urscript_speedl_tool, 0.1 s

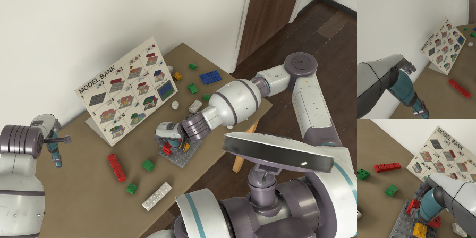R -49 1171 639, 0 100 0, -83 0 56, 26, tips 22 36 152, 30 82 154, 5 82 154. L -398 908 501, -1 100 0, 27 0 -96, 119, tips 22 14 152, 30 -130 154, 6 -130 154. Base. Camera 1240, 0 84 55, 100 0 0

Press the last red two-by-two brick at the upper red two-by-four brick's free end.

speedl(in_tool([0.004, -0.001, 0.004, -0.03, 0.02, 0.03]), a=5) # right
rq_move(231) # right
set_thumb([0.000, 0.000, 0.000]) # right
set_index([0.000, 0.000, 0.000]) # right
set_middle([0.000, 0.000, 0.000]) # right
speedl(in_tool([0.000, 0.000, 0.000, 0.00, 0.00, 0.00]), a=5) # left
rq_move(0) # left
set_thumb([0.000, 0.000, 0.000]) # left
set_index([0.000, 0.000, 0.000]) # left
set_middle([0.000, 0.000, 0.000]) # left
set_base([0.000, 0.000, 0.00])
